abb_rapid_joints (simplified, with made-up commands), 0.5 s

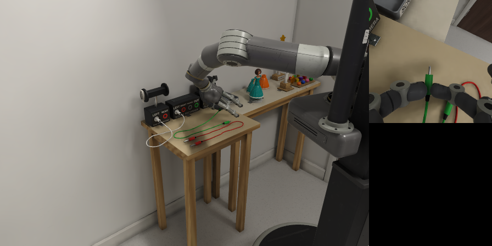R joints -71 76 -57 85 11 60 145, 615 213 58, 20 -54 -81, -79 -59 20, 4, tips 0 -17 158, 30 97 176, 0 10 160, -30 97 176. Torso joints 791. Camera -629 768 703, 85 -24 -47, -29 -96 -4
MoveAbsJ [-71.4,75.5,-56.5,85.2,11.3,60.3,144.8], v10, fine, tool0;
g_MoveTo 3.8;
Set_thumb [0.0,-17.3,158.5];
Set_index [30.3,96.8,175.6];
Set_middle [0.0,9.9,160.3];
Set_ring [-30.3,96.7,175.6];
Set_torso [791.0];

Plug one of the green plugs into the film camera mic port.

MoveAbsJ [-66.0,66.7,-49.7,92.1,13.6,43.3,127.5], v80, fine, tool0;
g_MoveTo 0.0;
Set_thumb [0.0,5.8,141.7];
Set_index [30.3,95.4,175.9];
Set_middle [0.0,-23.2,133.3];
Set_ring [-30.3,95.2,175.8];
